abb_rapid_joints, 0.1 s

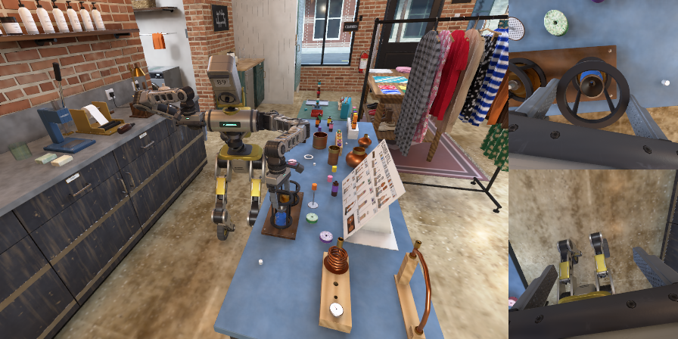R joints 134 41 -95 114 -50 98 -106, 315 -134 281, 0 0 -100, 0 -100 0, 110. L joints 102 34 -95 58 -91 96 88, 586 302 153, 6 13 -99, 91 -42 0, 93. Torso joints 299. Base. Camera 1363 323 751, -85 -14 -51, -13 99 -4
T_ROB_R: MoveAbsJ [133.6,41.2,-94.9,113.9,-50.3,98.3,-105.7], vmax, fine, tool0;
T_ROB_R: g_MoveTo 110.0;
T_ROB_L: MoveAbsJ [101.9,33.9,-95.2,57.8,-90.9,96.2,87.8], vmax, fine, tool0;
T_ROB_L: g_MoveTo 92.9;
Set_torso [299.1];
Set_base [0.0,0.0,0.0];

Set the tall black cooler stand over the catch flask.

T_ROB_R: MoveAbsJ [133.6,41.2,-94.9,113.9,-50.3,98.3,-105.6], vmax, fine, tool0;
T_ROB_L: MoveAbsJ [101.0,34.3,-95.4,58.5,-91.2,95.3,88.2], vmax, fine, tool0;
T_ROB_L: g_MoveTo 82.9;
Set_base [-0.3,0.0,0.0];
